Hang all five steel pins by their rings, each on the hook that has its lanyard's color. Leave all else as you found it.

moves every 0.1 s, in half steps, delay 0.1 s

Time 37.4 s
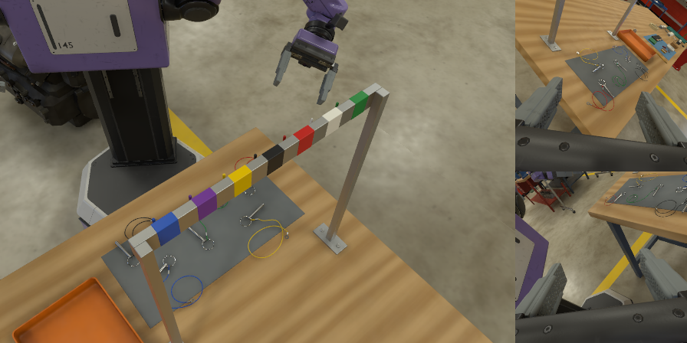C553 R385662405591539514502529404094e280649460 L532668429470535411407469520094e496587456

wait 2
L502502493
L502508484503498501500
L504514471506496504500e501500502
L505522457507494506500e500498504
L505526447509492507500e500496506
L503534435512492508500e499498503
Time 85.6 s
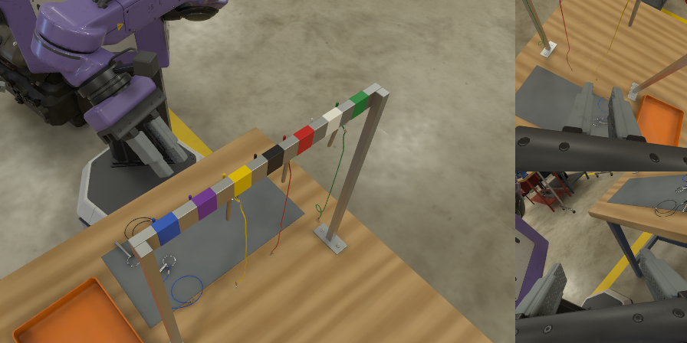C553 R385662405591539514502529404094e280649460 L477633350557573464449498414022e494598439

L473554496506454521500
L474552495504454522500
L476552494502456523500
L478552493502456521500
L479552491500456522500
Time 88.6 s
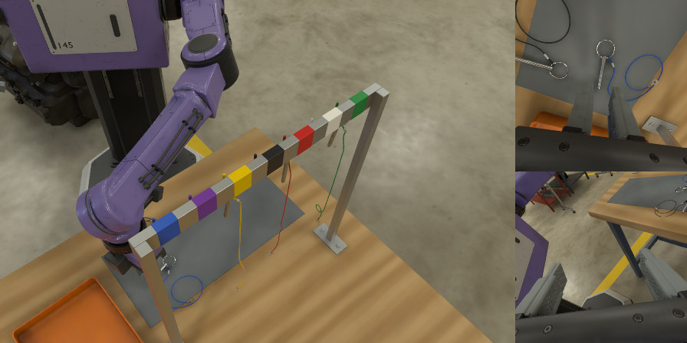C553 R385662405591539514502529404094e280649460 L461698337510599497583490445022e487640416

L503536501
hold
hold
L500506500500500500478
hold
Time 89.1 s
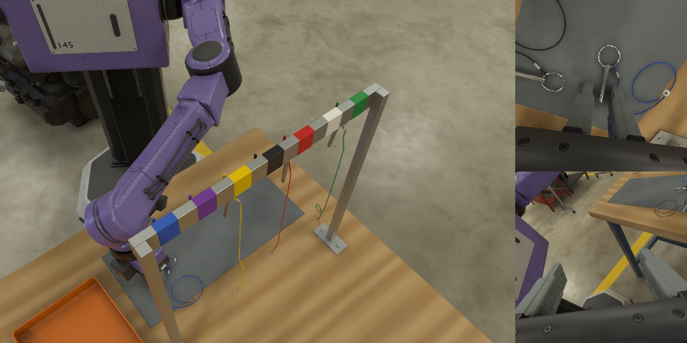C553 R385662405591539514502529404094e280649460 L461704338510599497582490444022e488643416

hold
hold
hold
hold
L500474500502502499500
L499444503504506499500
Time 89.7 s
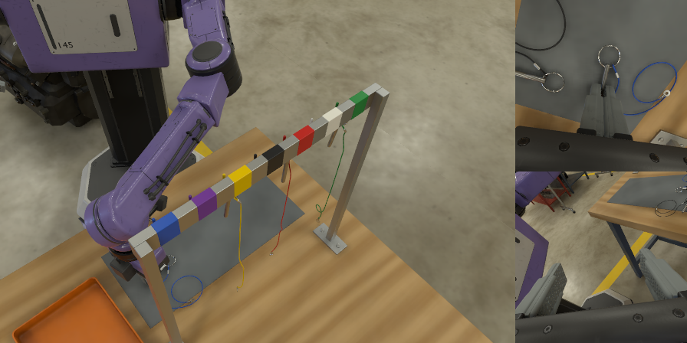C553 R385662405591539514502529404094e280649460 L461705338510599497582490444004e488643416

L497414503507518495500
L494404507510532494500
L490408508514542491500
L490416508515546488500
L490424508515548488500
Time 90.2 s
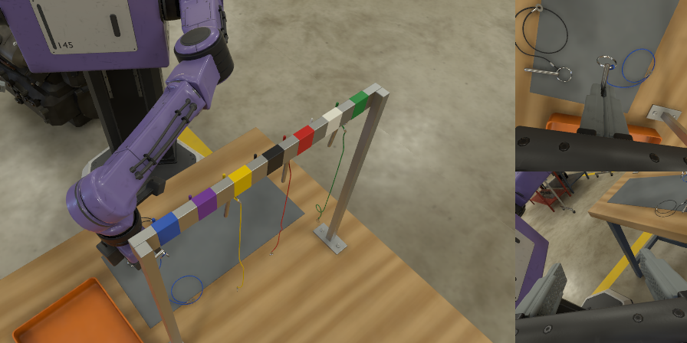C553 R385662405591539514502529404094e280649460 L460689339514599500571491430004e484636417

L493428509512548487500
L495432510512548487500
L497434510509548486500
L497438510509548486500
L499438509509548484500
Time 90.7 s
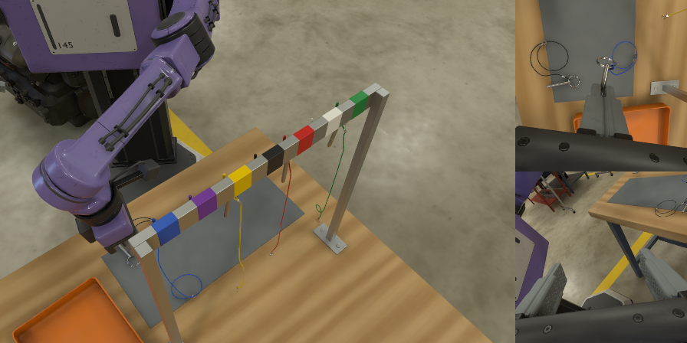C553 R385662405591539514502529404094e280649460 L459674340523597502542492410004e475629417

L501442508508548482500
L502442510506548483500
L504444509506548483500
L505444509504548481500
L507446508504548481500
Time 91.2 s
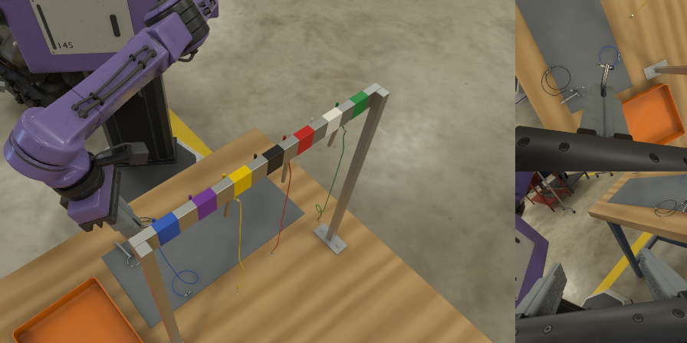C553 R385662405591539514502529404094e280649460 L459662342535594497508494401004e473621420

L507446506502548482500
L508446505500548483500
L510444505498548484500
L512444504498548484500
L514444503495548482500
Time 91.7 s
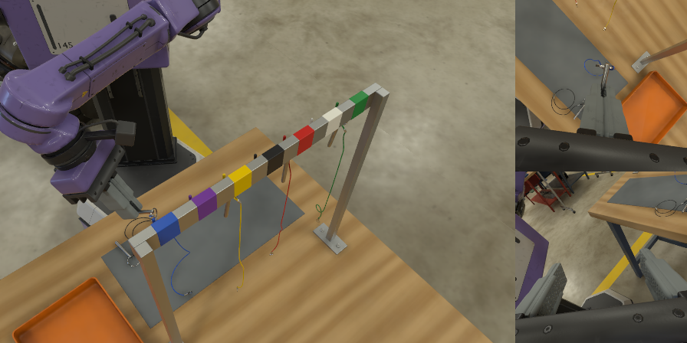C553 R385662405591539514502529404094e280649460 L461651343543589484473495404004e477613424

L515444501495548482500
L516444498494548483500
L518442497494548483500
L519442495492548484500
L521440492491548486500
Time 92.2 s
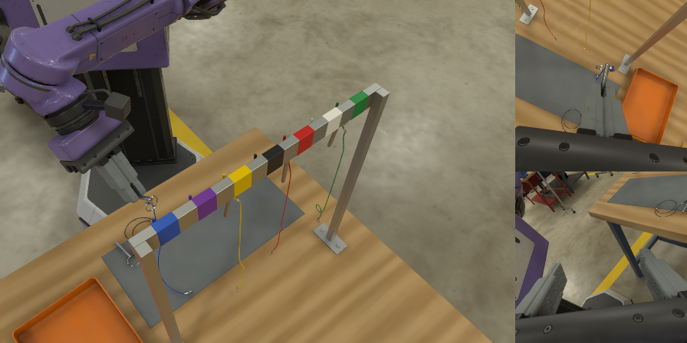C553 R385662405591539514502529404094e280649460 L464640343545582465442497419004e485605430

L522440490491548486500
L527436486489548487500
L529434480487550488500
L533432474485548489500
L537430469486548491500
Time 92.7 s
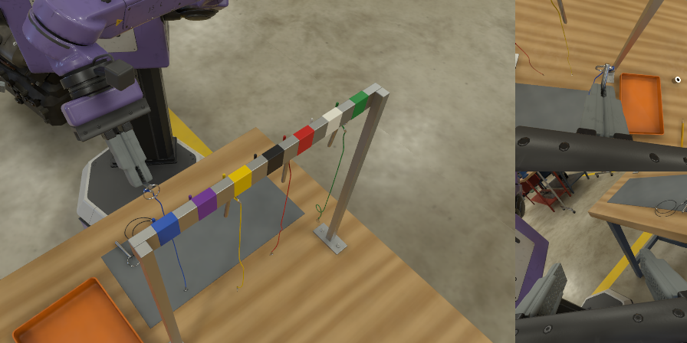C553 R385662405591539514502529404094e280649460 L469627340537575445418499443004e496601437

L543428456488542492500
L549430445489534494500
L552448439
L548468441495510498500
L534486459
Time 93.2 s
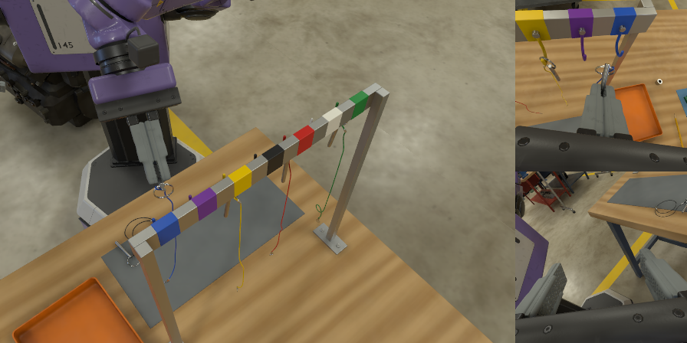C553 R385662405591539514502529404094e280649460 L478614331525569432406500465004e502602439

hold
L506498493
hold
hold
hold
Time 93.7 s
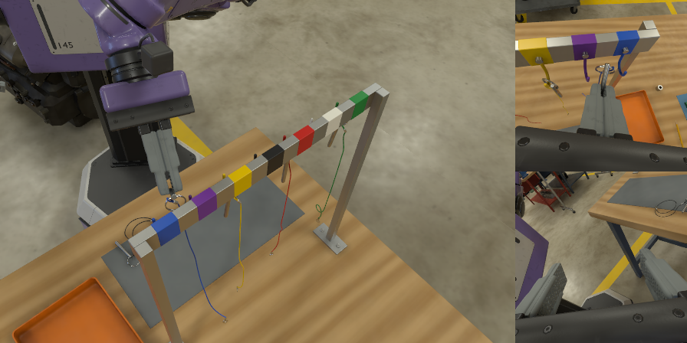C553 R385662405591539514502529404094e280649460 L481612327525568431406500466004e500604436

hold
hold
hold
hold
hold
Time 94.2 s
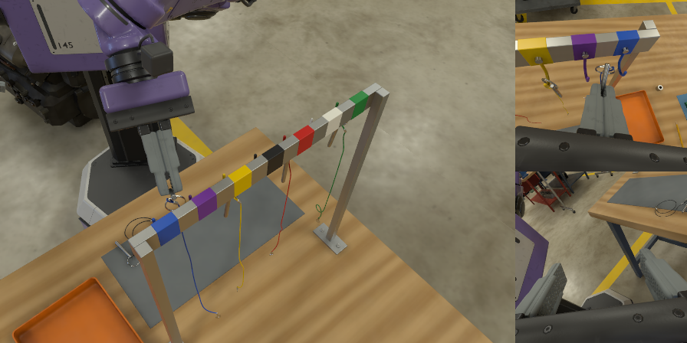C553 R385662405591539514502529404094e280649460 L481613327525568431406500466004e500604436

hold
hold
hold
hold
hold
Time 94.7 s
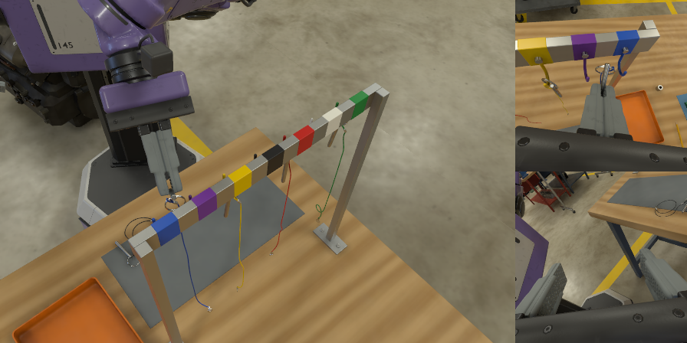C553 R385662405591539514502529404094e280649460 L481613326525568431406500466004e500604436

hold
hold
hold
hold
hold
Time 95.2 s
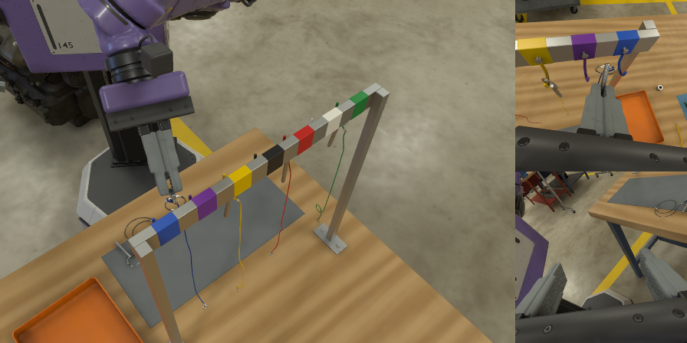C553 R385662405591539514502529404094e280649460 L481613326525568431406500466004e500604436

hold
hold
hold
hold
hold
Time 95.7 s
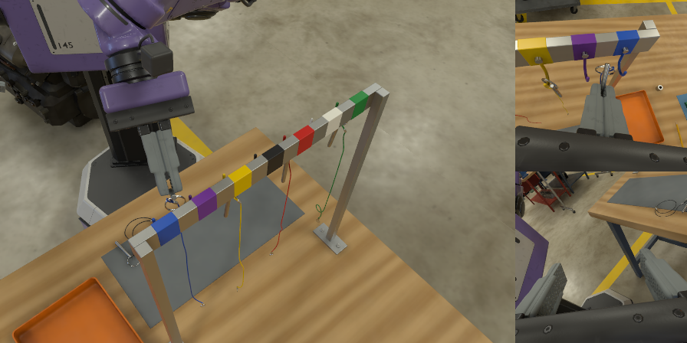C553 R385662405591539514502529404094e280649460 L481613326525568431406500466004e500604436

hold
hold
hold
L498500488
L494502479
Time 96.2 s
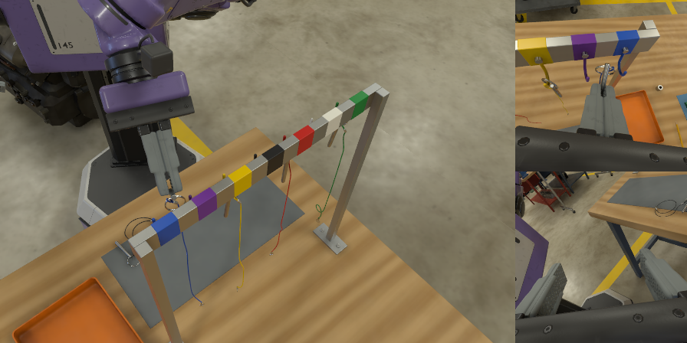C553 R385662405591539514502529404094e280649460 L481613326525568431406500466004e500604436

L485504472
L480506476
L477508491
L479508508
L484514519
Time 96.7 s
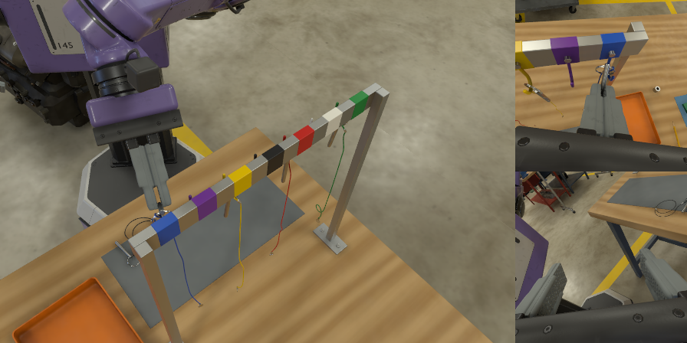C553 R385662405591539514502529404094e280649460 L478614322525568431406500466004e495605433

L489520521
L491530514
L492534507
L494538500
L495536493
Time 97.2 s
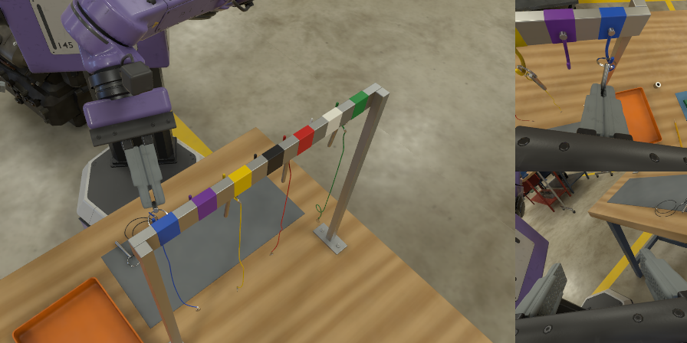C553 R385662405591539514502529404094e280649460 L476619325525568431406500466004e499605435

L499534487
L500528483
L501520487
hold
hold
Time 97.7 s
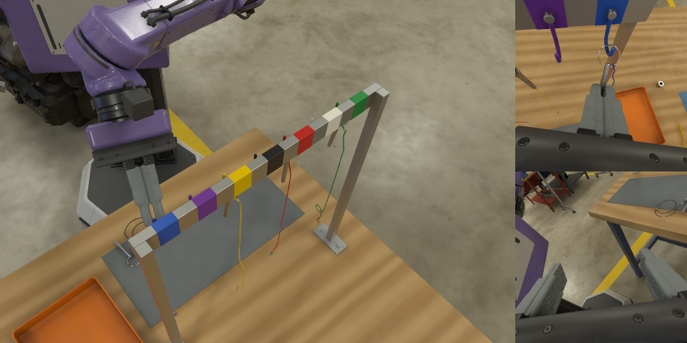C553 R385662405591539514502529404094e280649460 L475625323525568431406500466004e500608433

hold
hold
hold
hold
hold
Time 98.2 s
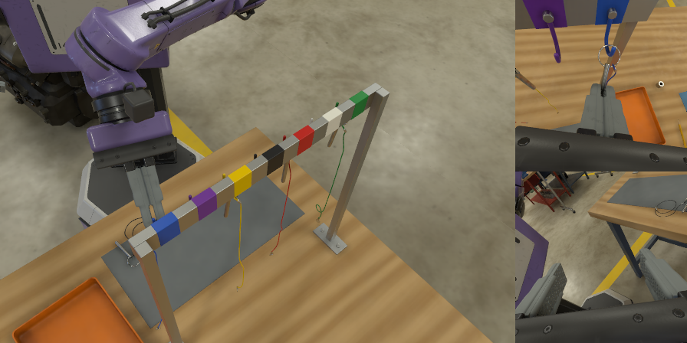C553 R385662405591539514502529404094e280649460 L476625323525568431406500466004e500608433

hold
hold
hold
hold
hold
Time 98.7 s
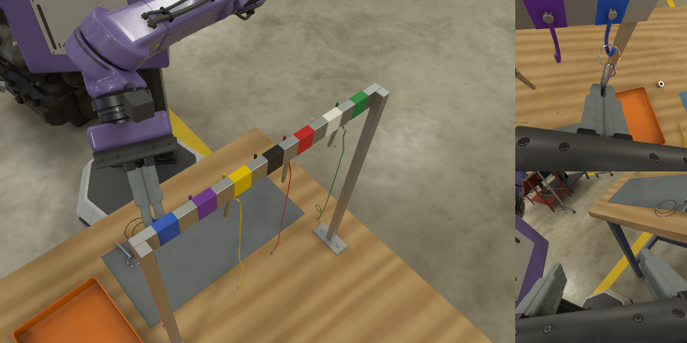C553 R385662405591539514502529404094e280649460 L476625323525568431406500466004e500608433

hold
hold
hold
hold
hold
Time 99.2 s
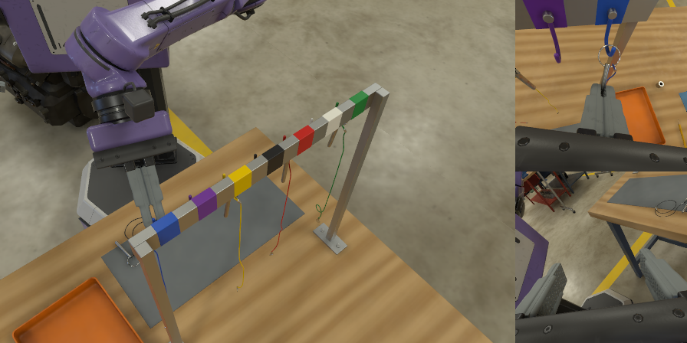C553 R385662405591539514502529404094e280649460 L476625323525568431406500466004e500608433

hold
hold
hold
hold
hold
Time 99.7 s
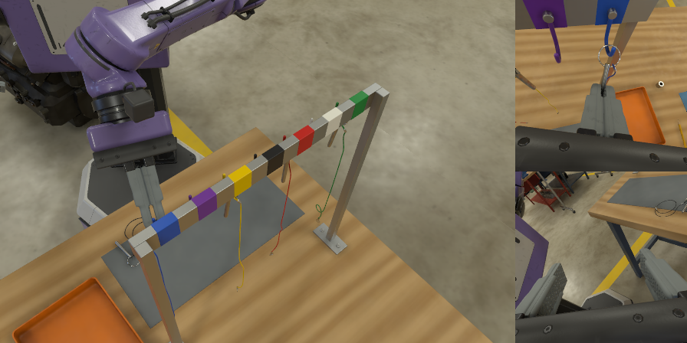C553 R385662405591539514502529404094e280649460 L476625323525568431406500466004e500608433

hold
hold
hold
hold
hold
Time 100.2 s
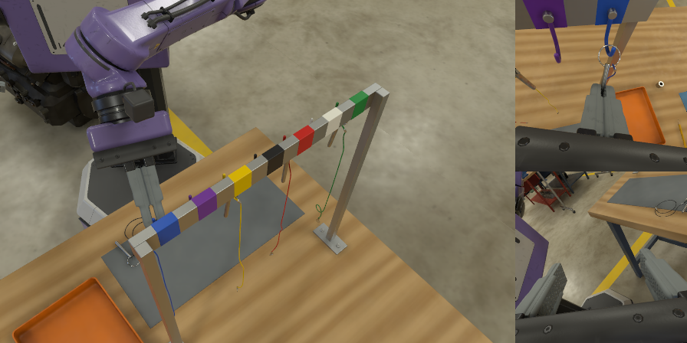C553 R385662405591539514502529404094e280649460 L476625323525568431406500466004e500608433

L500500500500500500518
hold
hold
hold
hold
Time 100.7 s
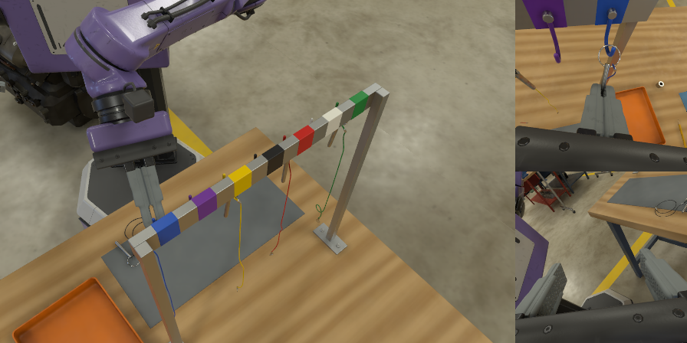C553 R385662405591539514502529404094e280649460 L476625323525568431406500466005e500608433

hold
L494502511
L476508533
L458520559500498500500
L440538579500494500500
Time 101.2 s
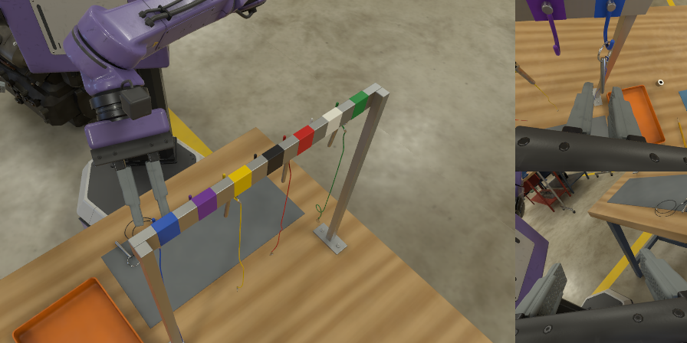C553 R385662405591539514502529404094e280649460 L474626325525568431406500466022e500607434

L432554586502488499500
L425570584503484501500
L426580580503480501500
L426588575503478501500
L429592572503478501500
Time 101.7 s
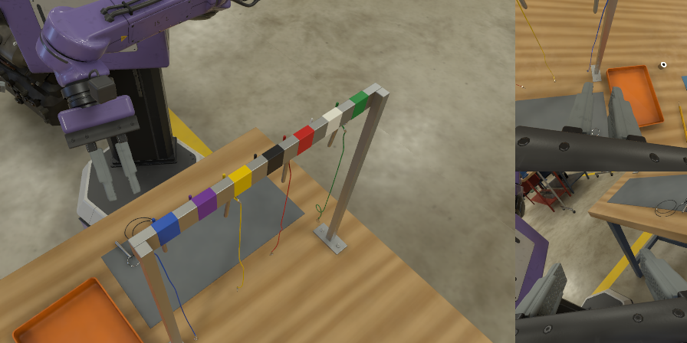C553 R385662405591539514502529404094e280649460 L459638342531568434409500458022e502604437

L432596569504478500500
L434602564504478500500
L437608560503476501500
L442612554503476501500
L446616549503478501500
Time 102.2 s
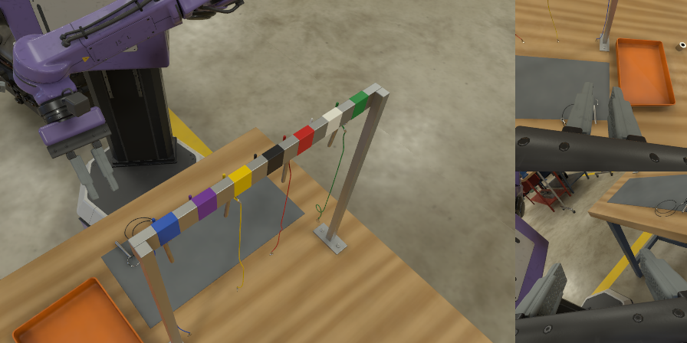C553 R385662405591539514502529404094e280649460 L446658355540569441417500444022e494604433

L452620542503480501500
L462624534503482501500
L473624523501484502500
L485616512501488502500
L495594504
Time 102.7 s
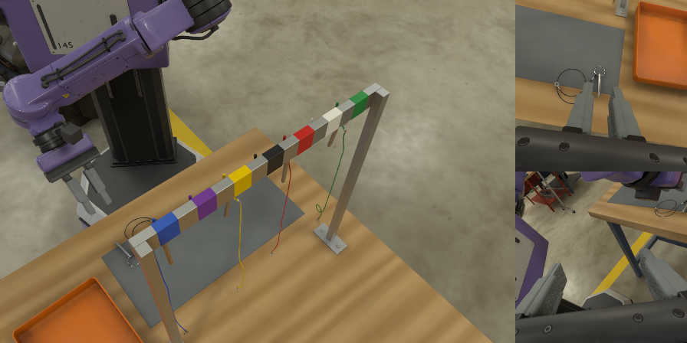C553 R385662405591539514502529404094e280649460 L437683362548570447426500433022e482612425

L500558500
hold
hold
hold
hold
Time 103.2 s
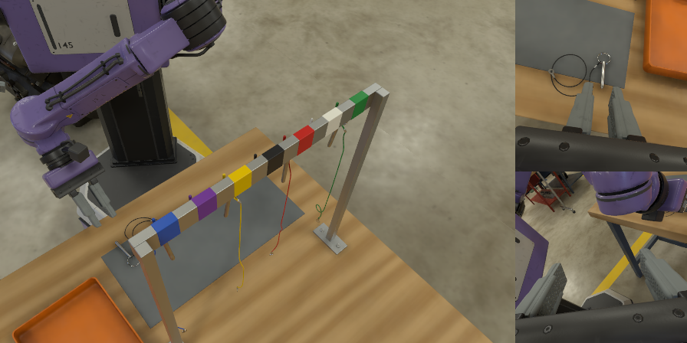C553 R385662405591539514502529404094e280649460 L437693362548571449427500431022e480619421

L500500500
hold
L510508488500498500500
L526518468500494500500
L537532456500490500500
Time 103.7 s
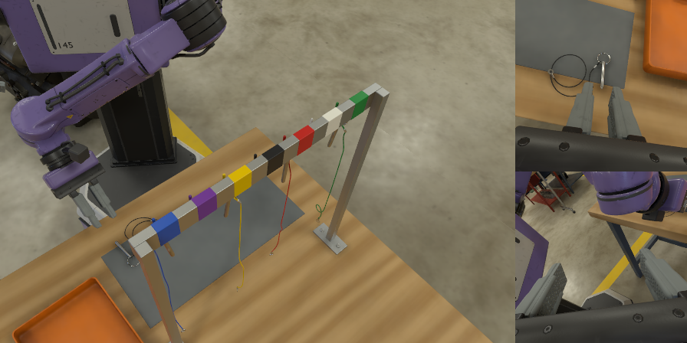C553 R385662405591539514502529404094e280649460 L437693362549571449427500431022e480619421

L540544453500490500500
L529548465500492500500
L517544478
L507532491
hold
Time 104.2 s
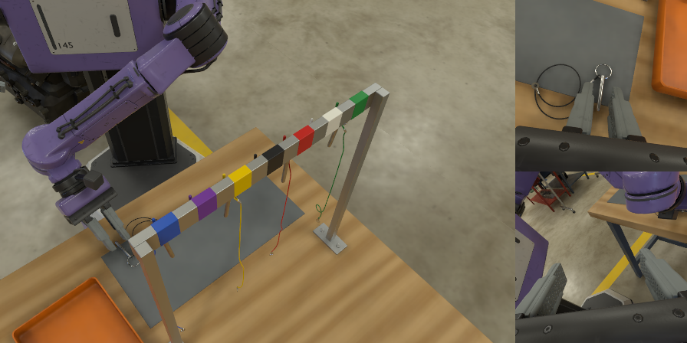C553 R385662405591539514502529404094e280649460 L444702354552571452432500427022e481625419

hold
L502504499500500500478
hold
hold
hold
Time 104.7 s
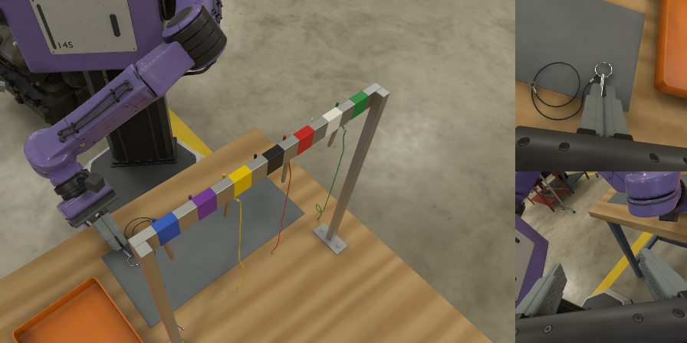C553 R385662405591539514502529404094e280649460 L444703354552571451432500427004e480627418

hold
hold
L502474499
L504442500
L508400499500502500500
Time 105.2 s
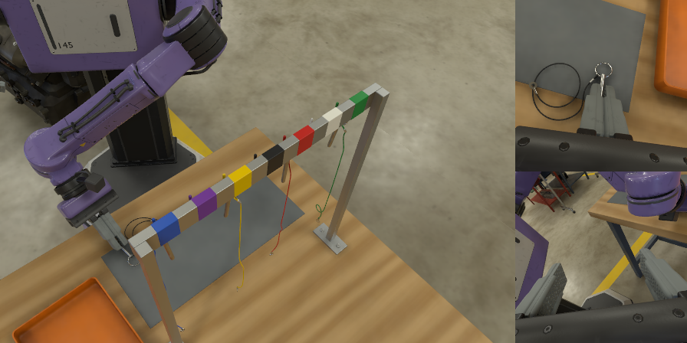C553 R385662405591539514502529404094e280649460 L444701354552571452432500427004e480626418

L512376504499504498500
L519360504497506497500
L527356503496508495500
L535356502496508495500
L543358501496508495500
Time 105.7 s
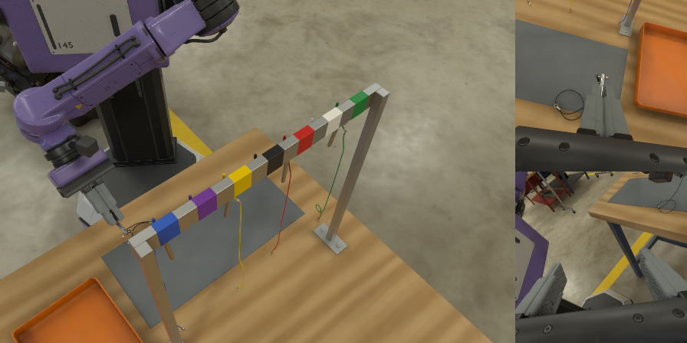C553 R385662405591539514502529404094e280649460 L447676354551569448429500430004e486613425

L550360502496508495500
L556362502494510496500
L562366500494510496500
L568368500493510494500
L574372497495510493500
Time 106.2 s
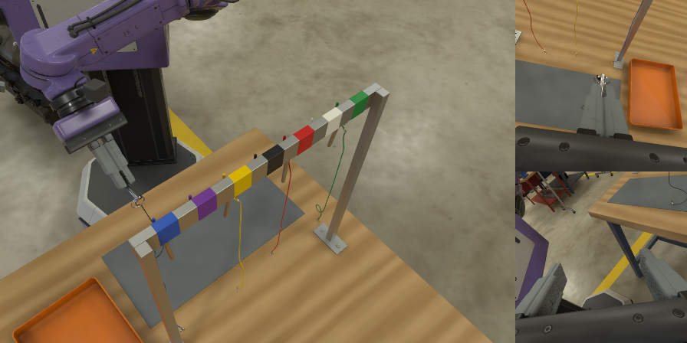C553 R385662405591539514502529404094e280649460 L458647354549566443424500435004e495601436

L580374495495508493500
L584378491494508496500
L592384488494508496500
L599392484495508498500
L604398480495508498500
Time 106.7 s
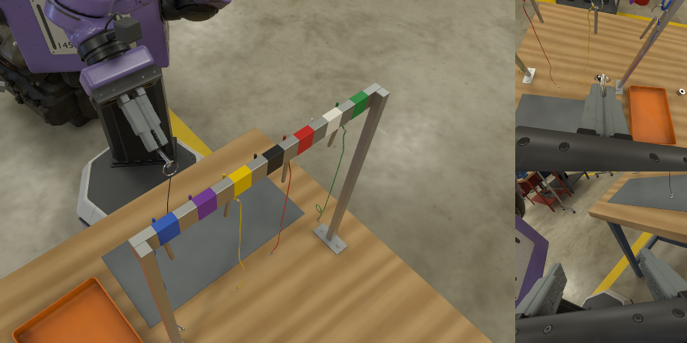C553 R385662405591539514502529404094e280649460 L475622353547562437420500440004e505596448

L608410469497506497500
L605424460497504497500
L592450454
L573472455
L545488468
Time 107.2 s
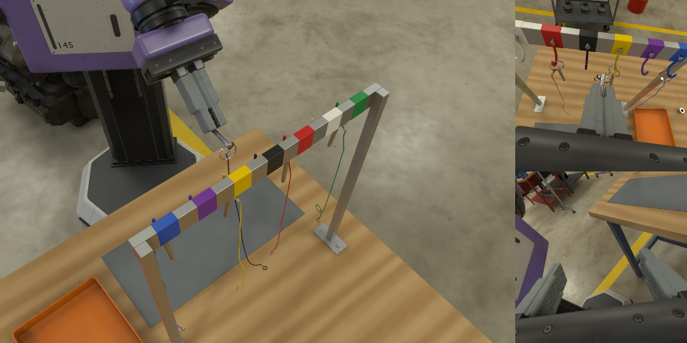C553 R385662405591539514502529404094e280649460 L495606346545561435418500443004e511597452

hold
hold
L500500500
L500500500
hold
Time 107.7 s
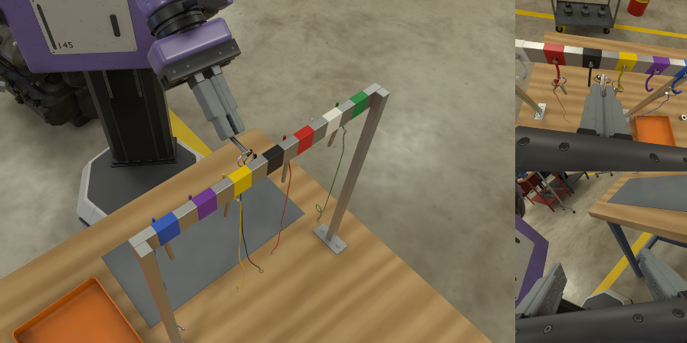C553 R385662405591539514502529404094e280649460 L499605343546560434418500443004e511598450

L503500497
L512502491
L518504491
L520504501
L512504515
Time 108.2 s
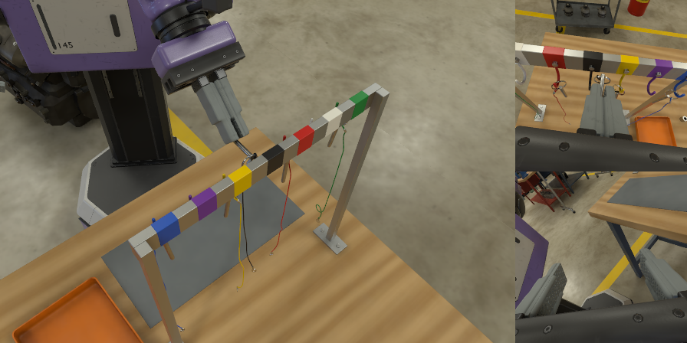C553 R385662405591539514502529404094e280649460 L501606342546560435418500443004e511598450

L497504527
L487506528
L485514527
L486524520
L493532515
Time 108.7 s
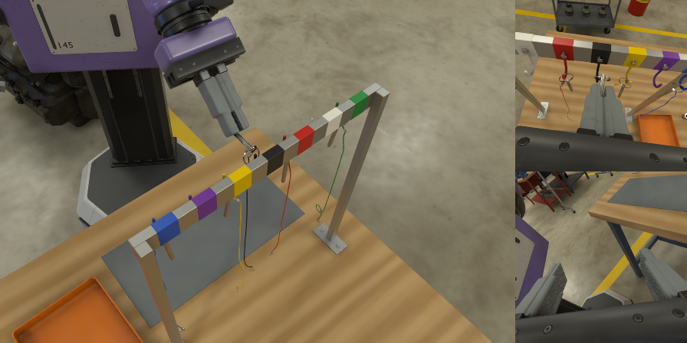C553 R385662405591539514502529404094e280649460 L500607346546560434418500443004e514598453

L502536510
L506536504
L510536498
L512532491
L513528489
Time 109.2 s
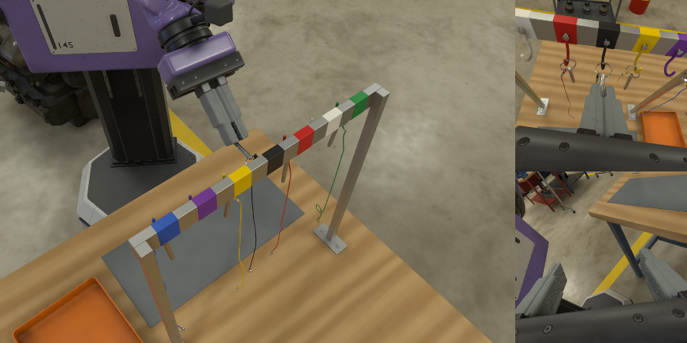C553 R385662405591539514502529404094e280649460 L501615348546560434418500443004e517600454

hold
hold
hold
hold
hold
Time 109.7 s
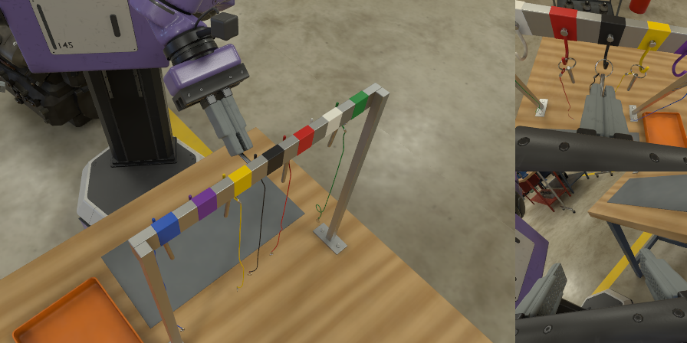C553 R385662405591539514502529404094e280649460 L502617346546560434418500443004e518602453

L500500500500500500518
hold
hold
hold
L498498505
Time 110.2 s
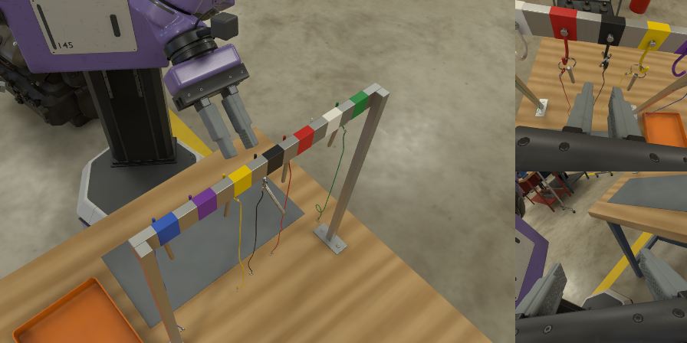C553 R385662405591539514502529404094e280649460 L502617346546560434418500443022e518602453

L483496524
L468490544
L452476564497504497500
L444458571494508496540
L445438568492510495540
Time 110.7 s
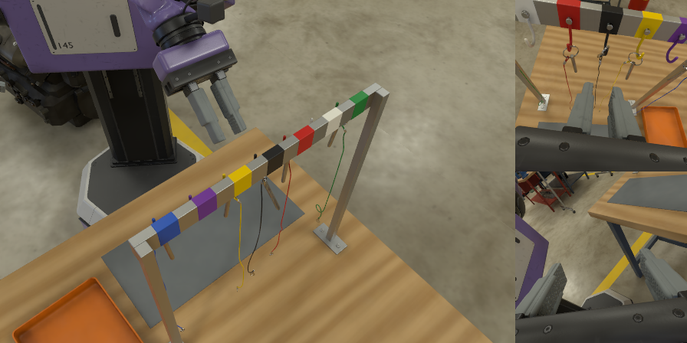C553 R385662405591539514502529404094e280649460 L497615353546559433417500444022e519600456

L451424557492512495540
L464418540492510495538
L475424525494508496500
L487448511
hold
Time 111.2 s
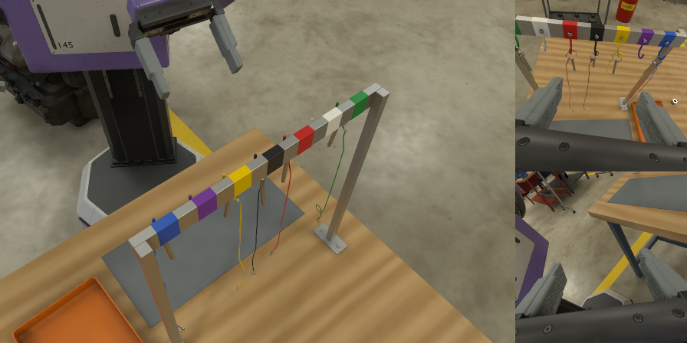C553 R385662405591539514502529404094e280649460 L489600363543553427414500450094e518596464

hold
hold
hold
hold
hold
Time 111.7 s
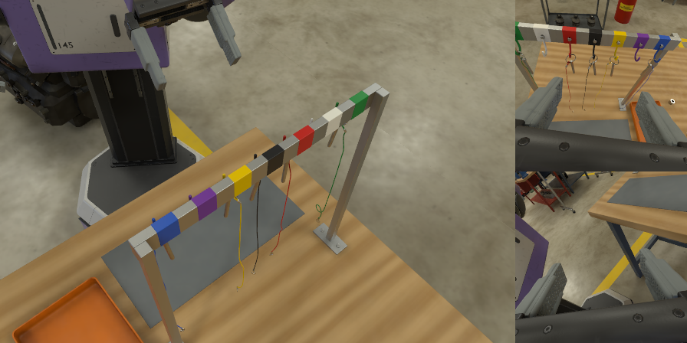C553 R385662405591539514502529404094e280649460 L488598363542553427413500450094e517595464

hold
hold
hold
hold
hold
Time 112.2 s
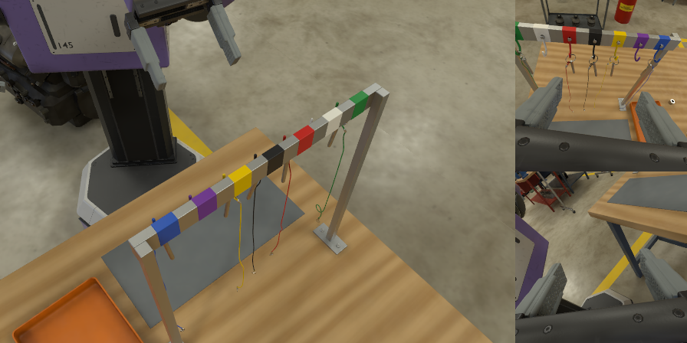C553 R385662405591539514502529404094e280649460 L488598363542553427413500450094e517595464

hold
hold
hold
hold
hold
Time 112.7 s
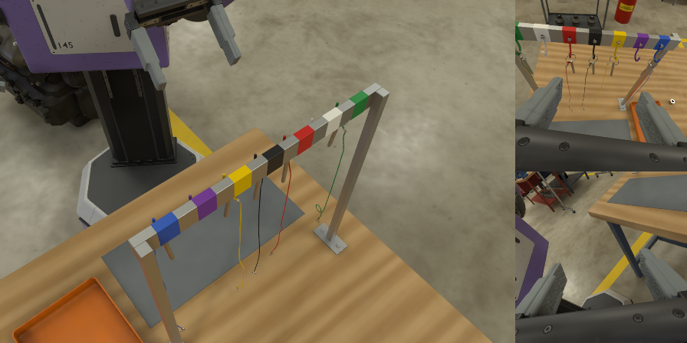C553 R385662405591539514502529404094e280649460 L488598363542553427413500450094e517595464

hold
hold
hold
hold
hold
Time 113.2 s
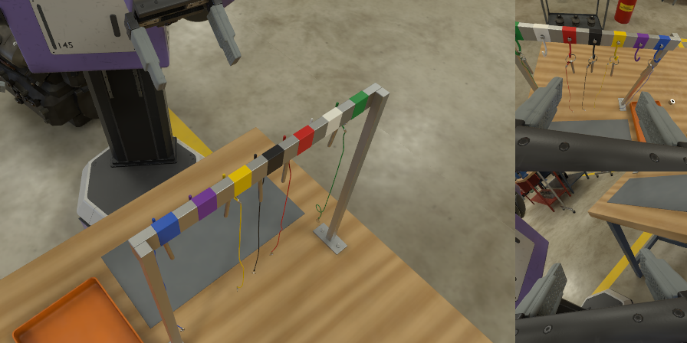C553 R385662405591539514502529404094e280649460 L488598363542553427413500450094e517595464

hold
hold
hold
hold
hold
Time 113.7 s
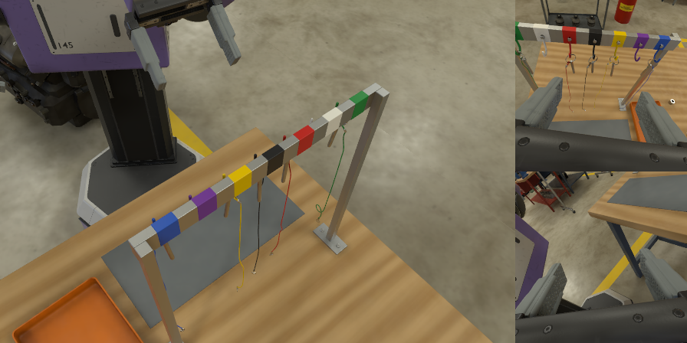C553 R385662405591539514502529404094e280649460 L488598363542553427413500450094e517595464

hold
hold
hold
hold
hold
